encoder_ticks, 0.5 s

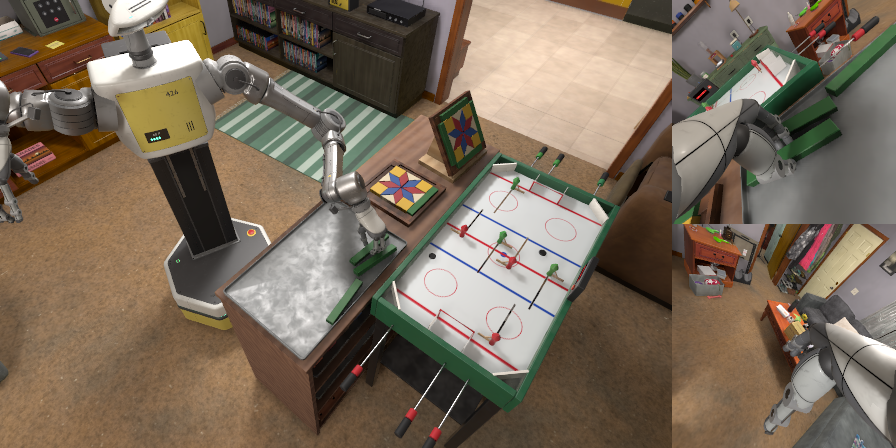R joints 90 115 -55 134 -85 89 -113, 376 -368 437, -1 0 -100, 91 -42 0, 104, tips 9 -10 133, 25 112 135, 7 113 135, -11 113 131. L joints 15 52 -25 102 24 -66 52, 630 459 26, 2 1 -100, -95 -30 -2, 22, tips 15 -31 134, 26 -69 135, 7 -69 136, -11 -44 63. Torso joints 747. Base. Camera 1293 -21 1129, -56 30 -77, 46 89 0
3074,3356,1427,3574,1079,3065,767,104,9,-10,133,25,112,135,7,113,135,-11,113,131,2221,2639,1767,3204,2324,1295,2643,22,15,-31,134,26,-69,135,7,-69,136,-11,-44,63,747,0,0,2048

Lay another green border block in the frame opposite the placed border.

3075,3357,1428,3575,1080,3066,768,104,9,-10,133,25,112,135,7,113,135,-11,113,131,2203,2726,1820,3292,2438,1210,2655,7,15,-38,132,26,-66,135,7,-65,134,-11,-45,61,747,0,0,2048
